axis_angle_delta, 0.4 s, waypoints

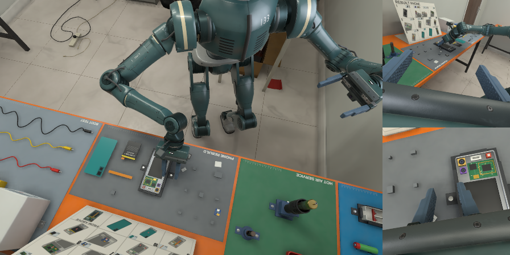R 512 -347 46, 59 -26 -76, -39 -92 0, 37. L 424 201 260, 13 -98 -12, -99 -13 -3, 110. Base. Camera 701 -282 797, -44 5 -90, 17 98 -2

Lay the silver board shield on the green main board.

right position: -1.5 15.4 -0.6; rotation: 0.08 0.28 0.96 3.9
left position: 0.0 0.0 0.0
base: 0.0 0.0 0.0
